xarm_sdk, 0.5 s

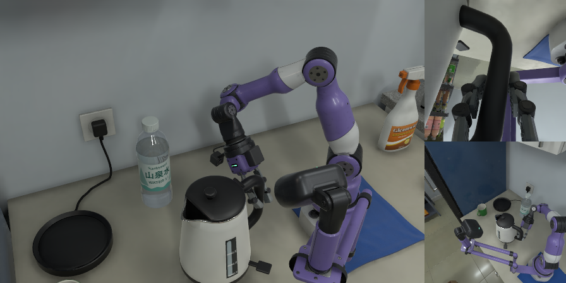R 148 133 145, -55 29 -79, -36 -93 -9, 26. Camera 3 816 846, 28 -74 -62, -93 -36 1
arm.set_servo_cartesian([148.0, 132.7, 145.5, -173.3, 37.8, -16.9])
arm.set_gripper_position(267)

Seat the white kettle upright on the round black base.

arm.set_servo_cartesian([184.5, 167.3, 155.7, -171.1, 38.3, -32.3])
arm.set_gripper_position(0)
